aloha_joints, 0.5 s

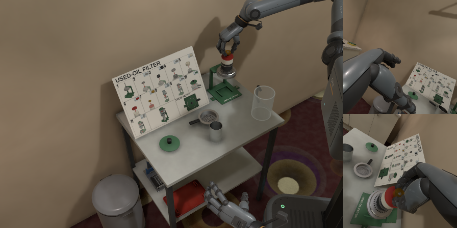R joints 37 122 -48 115 127 -37 -23, 490 -450 993, 0 -1 -100, 91 42 0, 19, tips 17 29 123, 25 64 125, 6 65 125, -13 42 57. L joints -31 59 7 112 -19 37 132, 455 297 991, 23 -92 -31, -92 -10 -38, 96, tips 17 13 122, 29 -106 123, 6 -107 125, -18 -107 121. Torso joints 613. Base. Camera 479 924 1978, 15 -69 -71, -99 -16 -6
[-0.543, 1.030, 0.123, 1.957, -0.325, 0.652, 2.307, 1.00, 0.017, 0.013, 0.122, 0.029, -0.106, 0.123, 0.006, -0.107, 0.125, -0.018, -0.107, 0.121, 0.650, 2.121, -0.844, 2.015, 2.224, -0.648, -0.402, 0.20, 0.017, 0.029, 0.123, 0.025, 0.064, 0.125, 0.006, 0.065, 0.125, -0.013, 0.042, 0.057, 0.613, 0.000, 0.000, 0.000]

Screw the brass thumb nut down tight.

[-0.544, 1.030, 0.123, 1.964, -0.327, 0.646, 2.308, 1.00, 0.017, 0.013, 0.122, 0.029, -0.106, 0.124, 0.006, -0.107, 0.125, -0.018, -0.107, 0.121, 0.384, 2.280, -0.731, 2.254, 1.367, -0.489, 0.982, 0.05, 0.019, 0.049, 0.117, 0.024, 0.052, 0.121, 0.006, 0.052, 0.119, -0.013, 0.043, 0.056, 0.613, 0.000, 0.000, 0.000]
